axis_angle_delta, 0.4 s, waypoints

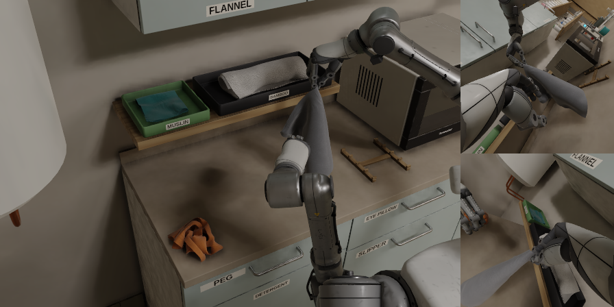R 742 48 354, 19 11 -98, 36 92 17, 0, tips 19 52 134, 27 59 137, 7 51 136, -12 51 132. L 581 164 225, 65 -14 -74, -60 50 -62, 43, tips 14 -21 134, 25 -80 135, 6 -80 135, -11 -81 132. Base. Camera -330 543 996, 78 -18 -61, -23 -97 -1

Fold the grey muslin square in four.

right position: 0.1 -0.6 0.0; rotation: -0.27 -0.51 0.82 5.4; gripper: 0.1; thumb: 0.5 3.9 -2.3; index: -0.8 -2.7 -1.3; middle: -0.2 -1.2 -0.7; ring: 0.0 0.0 0.0
left position: 0.6 -1.0 -0.6; rotation: 0.96 -0.05 -0.29 2.5; gripper: 4.2; thumb: 0.0 -0.1 0.0; index: 0.0 0.1 0.0; middle: 0.0 0.1 0.0; ring: 0.0 0.0 -0.1
base: 0.1 0.0 0.0
